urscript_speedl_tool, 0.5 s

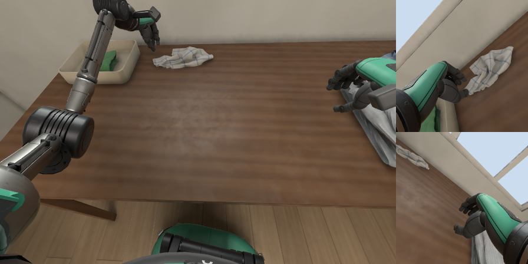R 313 277 283, 1 94 34, 2 -34 94, 40, tips 15 20 124, 21 74 126, 4 74 125, -13 75 121, -28 77 109. L -179 316 630, 5 97 22, -19 23 -96, 20, tips 14 -30 124, 22 -65 128, 2 -64 126, -13 -64 123, -29 -67 111. Base. Head 12 45. Camera 1231, -3 82 57, 100 4 0

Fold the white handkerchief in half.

speedl(in_tool([0.000, 0.000, 0.000, 0.00, 0.00, 0.00]), a=5) # right
rq_move(149) # right
set_thumb([0.000, 0.000, 0.000]) # right
set_index([0.000, 0.000, 0.000]) # right
set_middle([0.000, 0.000, 0.000]) # right
set_ring([0.000, 0.000, 0.000]) # right
set_little([0.000, 0.000, 0.000]) # right
speedl(in_tool([-0.028, -0.026, 0.057, -0.20, 0.00, -0.04]), a=5) # left
rq_move(135) # left
set_thumb([0.001, 0.003, 0.001]) # left
set_index([-0.002, -0.003, -0.002]) # left
set_middle([0.001, -0.005, -0.002]) # left
set_ring([0.000, -0.012, -0.002]) # left
set_little([0.001, -0.007, -0.001]) # left
set_base([0.000, 0.000, 0.000])
set_head([0.00, 0.00])
